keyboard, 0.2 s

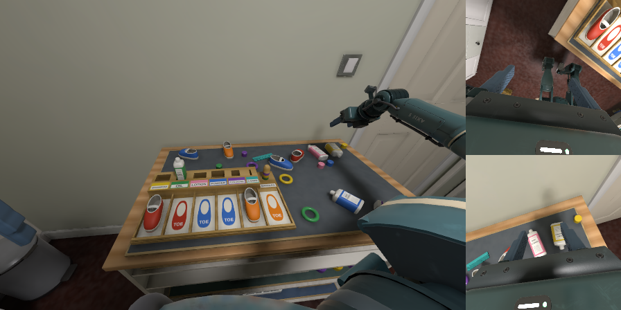R 471 286 625, 0 70 71, 100 1 0, 66. L -342 213 83, 0 100 0, 90 0 43, 110. Base. Camera 465, 0 59 81, 100 0 0

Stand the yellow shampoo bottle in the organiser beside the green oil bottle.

R> d23 f46 w7
